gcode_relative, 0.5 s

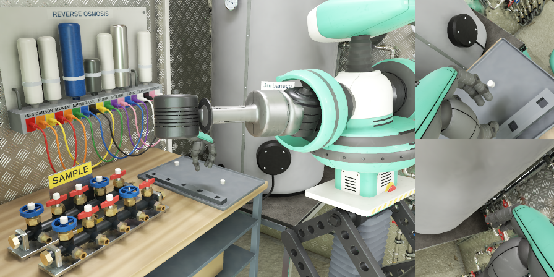R 264 -355 400, -1 0 -100, 88 -48 -1, 96, tips 15 -12 123, 21 106 124, 4 106 125, -13 107 122, -28 104 102. L 411 234 107, -1 0 -100, -13 99 0, 30, tips 15 -24 125, 24 -69 126, 6 -69 125, -10 -40 66, -21 -39 59. Base. Camera -539 911 597, 76 -56 -32, -59 -81 1

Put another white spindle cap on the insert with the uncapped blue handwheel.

T2 G91 G1 X15.5 Y-89.3 Z-37.9 A0.1 B0.0 C-5.6 S29.5
